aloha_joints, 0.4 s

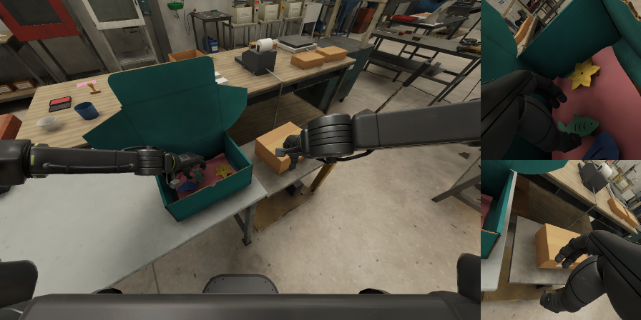R joints 120 50 -118 137 -119 72 -87, 437 -144 210, 0 -1 -100, 100 0 0, 45, tips 13 10 104, 20 68 105, 5 68 105, -8 34 56, -18 33 50. L joints 104 56 -133 118 36 -24 57, 490 168 77, 12 -4 -99, -75 65 -12, 45, tips 12 -10 105, 20 -68 105, 6 -68 105, -8 -34 56, -18 -33 50. Torso joints 761. Base. Head 0 50. Camera 131 0 577, 64 0 -77, 0 -100 0
[1.811, 0.972, -2.321, 2.063, 0.626, -0.415, 0.998, 0.56, 0.012, -0.010, 0.105, 0.020, -0.068, 0.105, 0.006, -0.068, 0.105, -0.008, -0.034, 0.056, -0.018, -0.033, 0.050, 2.092, 0.868, -2.066, 2.390, -2.076, 1.252, -1.515, 0.56, 0.013, 0.010, 0.104, 0.020, 0.068, 0.105, 0.005, 0.068, 0.105, -0.008, 0.034, 0.056, -0.018, 0.033, 0.050, 0.761, 0.000, 0.000, 0.000, 0.001, 0.871]

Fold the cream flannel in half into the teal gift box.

[1.878, 0.990, -2.218, 2.137, 0.878, -0.597, 0.914, 0.56, 0.013, -0.011, 0.104, 0.020, -0.068, 0.105, 0.006, -0.069, 0.105, -0.008, -0.034, 0.056, -0.017, -0.033, 0.050, 2.070, 0.826, -2.058, 2.342, -2.086, 1.234, -1.505, 0.56, 0.013, 0.010, 0.104, 0.020, 0.068, 0.105, 0.005, 0.069, 0.105, -0.009, 0.034, 0.055, -0.018, 0.033, 0.050, 0.760, 0.000, 0.000, 0.000, 0.003, 0.872]
